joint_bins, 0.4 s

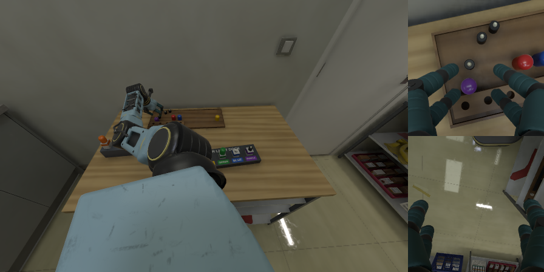R joints 128 50 -117 116 -67 83 149, 411 -181 274, 0 0 -100, 0 100 0, 112, tips 19 -66 131, 19 66 131, -19 66 131, -19 -66 131. L joints -50 40 90 55 62 -68 66, -28 831 88, 22 42 -88, 90 -44 2, 41, tips 19 28 131, 19 -29 131, -19 -28 131, -19 28 131. Torso joints 718. Base. Head 74 47. Camera 72 78 618, 18 65 -74, 96 -27 0

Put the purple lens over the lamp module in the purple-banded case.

128 128 128 128 128 128 128 255 128 128 128 128 128 128 128 128 128 128 128 128 130 132 126 119 125 132 130 92 128 128 128 128 128 128 128 128 128 128 128 128 128 128 128 128 128 128
